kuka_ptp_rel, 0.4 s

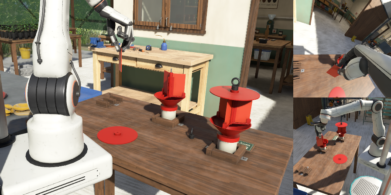R joints -52 12 90 -65 84 62, 525 378 1211, 6 0 -100, 92 -39 5, 0, tips 21 58 176, 33 77 178, 9 77 177, -14 59 81, -31 59 73. Torso joints 577. Base. Camera -193 -709 1392, 60 74 -31, 78 -62 4

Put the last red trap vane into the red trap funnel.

PTP_REL {A1 8.05, A2 -0.15, A3 -1.12, A4 -5.37, A5 14.60, A6 5.51}
